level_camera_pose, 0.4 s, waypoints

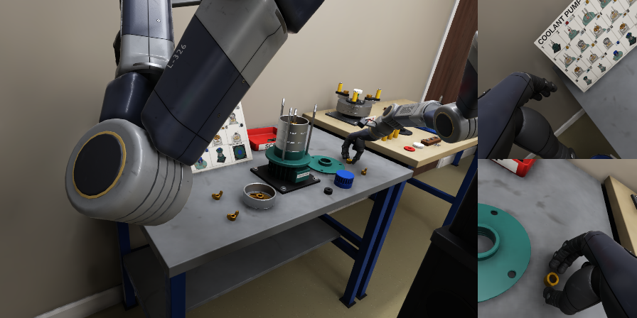R 467 470 1054, -10 99 -3, -33 0 94, 27, tips 15 26 124, 24 67 125, 6 68 125, -10 40 66, -22 40 59. L -162 155 590, 0 100 0, 41 0 -91, 96, tips 15 12 123, 21 -106 124, 4 -106 125, -13 -107 122, -28 -104 102. Base. Camera 491, 4 43 90, 100 -8 0
R617618513490599497467500594027t500500500i500500500m500500500r500500500l500500500 L460539398500600500541500409096t500500500i500500500m500500500r500500500l500500500 B500500500

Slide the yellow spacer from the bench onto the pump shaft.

R617619514491600497467499595022t500503500i500497500m500495500r500501499 L460539397500600500541500409096
